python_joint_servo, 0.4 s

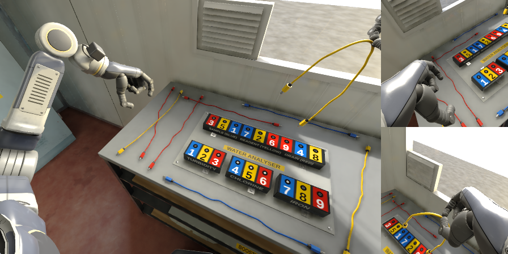R joints 72 97 -43 83 98 -80 24, 514 -333 1242, 26 41 -87, 96 -3 27, 0, tips 17 38 107, 19 52 108, 7 45 63, -10 43 56, -22 41 51. L joints 48 74 -47 85 87 -93 3, 518 199 1052, -19 -28 -94, -84 55 0, 39, tips 15 -10 115, 15 -84 116, 6 -43 75, -10 -40 66, -21 -39 60. Torso joints 526. Base. Camera 112 7 1386, 68 6 -73, 9 -100 0
right.servo_j([1.259, 1.686, -0.743, 1.454, 1.706, -1.397, 0.424])
right.gripper.move(0.000)
right.move_thumb(0.017, 0.038, 0.107)
right.move_index(0.019, 0.052, 0.108)
right.move_middle(0.007, 0.045, 0.063)
right.move_ring(-0.010, 0.043, 0.056)
right.move_little(-0.022, 0.041, 0.051)
left.servo_j([0.836, 1.286, -0.819, 1.478, 1.521, -1.628, 0.056])
left.gripper.move(0.039)
left.move_thumb(0.015, -0.010, 0.115)
left.move_index(0.015, -0.084, 0.116)
left.move_middle(0.006, -0.043, 0.075)
left.move_ring(-0.010, -0.040, 0.066)
left.move_little(-0.021, -0.039, 0.060)
torso.move(0.526)
base.move(0.000, 0.000, 0.000)

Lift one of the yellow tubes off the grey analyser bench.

right.servo_j([1.330, 1.658, -0.695, 1.551, 1.747, -1.421, 0.502])
right.move_thumb(0.018, 0.043, 0.105)
right.move_index(0.020, 0.047, 0.106)
right.move_middle(0.007, 0.045, 0.064)
right.move_little(-0.022, 0.041, 0.052)
left.servo_j([0.834, 1.292, -0.816, 1.475, 1.523, -1.630, 0.058])
left.move_ring(-0.010, -0.040, 0.067)
torso.move(0.524)
